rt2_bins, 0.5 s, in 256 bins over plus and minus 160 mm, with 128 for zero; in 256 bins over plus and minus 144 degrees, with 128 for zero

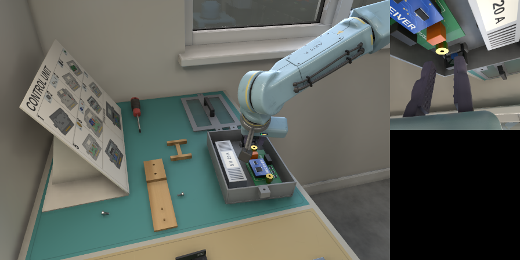R 452 -447 75, -14 -38 -91, 93 -36 1, 25. Base. Camera 738 65 495, -22 -80 -57, -97 26 1

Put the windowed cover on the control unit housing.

0 129 94 128 137 124 104 168 128 128 128
